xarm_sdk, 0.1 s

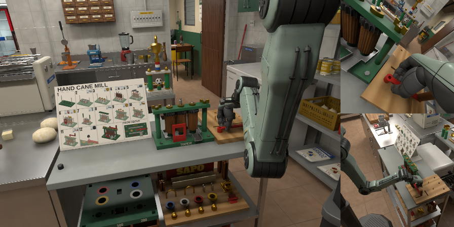R 456 -328 25, 0 0 -100, 88 -47 0, 18, tips 20 38 149, 30 75 150, 8 75 149, -13 48 79. Camera -122 492 515, 71 -59 -39, -66 -75 -5
arm.set_servo_cartesian([456.0, -327.6, 24.9, -179.8, -0.2, 62.1])
arm.set_gripper_position(131)
arm.move_thumb(19.7, 38.3, 148.6)
arm.move_index(30.4, 75.2, 149.6)
arm.move_middle(8.2, 75.2, 149.5)
arm.move_ring(-13.5, 48.2, 79.5)

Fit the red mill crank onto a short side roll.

arm.set_gripper_position(78)
arm.move_thumb(19.6, 41.5, 148.6)
arm.move_index(30.4, 72.0, 149.6)
arm.move_middle(8.2, 72.1, 149.4)
arm.move_ring(-13.4, 47.9, 80.2)
